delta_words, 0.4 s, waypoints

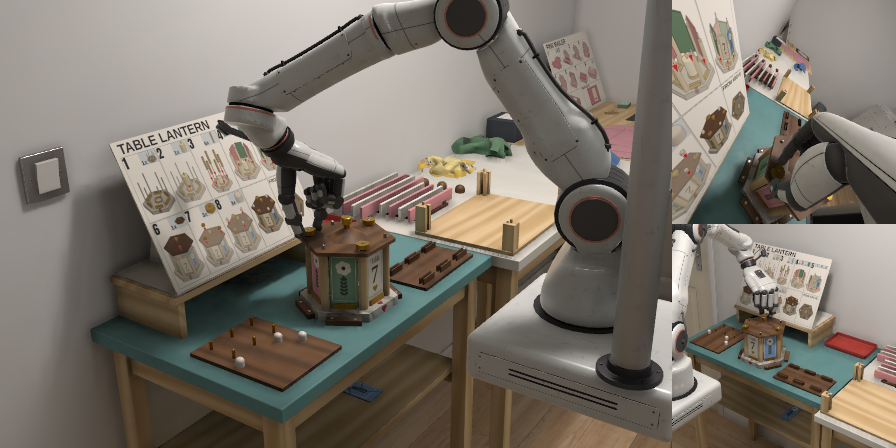R -71 551 1458, 1 100 -1, 74 0 67, 14, tips 21 42 177, 24 90 179, 10 63 98, -14 59 88, -31 58 79. Base. Camera 720, -1 35 94, 100 3 0

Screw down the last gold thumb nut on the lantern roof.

R right 0 close 14t485512499i515489499m500500500r500500500l501500499 B500500500
